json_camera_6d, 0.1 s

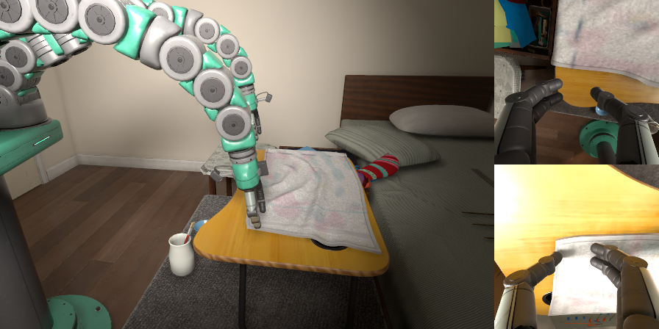R 24 118 731, 21 89 41, 6 -43 90, 42, tips 0 -30 145, 12 28 147, -12 28 147. L 31 -113 1122, 22 89 41, -6 43 -90, 41, tips 0 30 145, 12 -29 146, -12 -29 146. Camera 661, -1 -92 -38
{"right": {"position": [0.024, 0.118, 0.731], "rotation": [-0.976, 0.163, 0.146, 0.063, -0.428, 0.901], "gripper": 0.042, "thumb": [0.000, -0.030, 0.145], "index": [0.012, 0.028, 0.147], "middle": [-0.012, 0.028, 0.147]}, "left": {"position": [0.031, -0.113, 1.122], "rotation": [0.974, -0.176, -0.143, -0.056, 0.428, -0.902], "gripper": 0.041, "thumb": [0.000, 0.030, 0.145], "index": [0.012, -0.029, 0.146], "middle": [-0.012, -0.029, 0.146]}}

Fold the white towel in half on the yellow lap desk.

{"right": {"position": [0.025, 0.122, 0.733], "rotation": [-0.975, 0.165, 0.147, 0.063, -0.428, 0.901], "gripper": 0.042, "thumb": [0.000, -0.031, 0.145], "index": [0.012, 0.029, 0.147], "middle": [-0.012, 0.029, 0.147]}, "left": {"position": [0.032, -0.113, 1.122], "rotation": [0.974, -0.176, -0.143, -0.055, 0.428, -0.902], "gripper": 0.042, "thumb": [0.000, 0.030, 0.146], "index": [0.012, -0.029, 0.147], "middle": [-0.012, -0.029, 0.147]}}
